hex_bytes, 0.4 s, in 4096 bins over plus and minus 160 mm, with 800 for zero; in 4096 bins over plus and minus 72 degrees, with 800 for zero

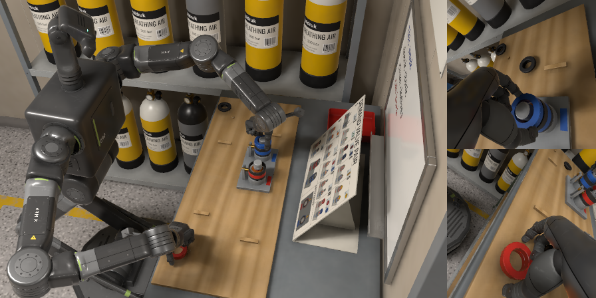R -200 1194 790, 0 100 0, 28 0 96, 49, tips 15 3 125, 15 91 125, 6 43 74, -10 40 66, -21 39 60. L 78 1125 1169, 0 100 0, 29 0 -96, 32, tips 16 -15 124, 15 -79 125, 6 -43 69, -10 -40 61, -21 -39 56. Base. Camera 2049, -4 70 71, 100 5 0

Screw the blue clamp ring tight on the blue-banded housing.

8008008008008008007BD8008008008008008008008008008008008008008008008097FA804800802C70D318008008008008008008007FF7D48017FC7D97FC7F27E1800800800
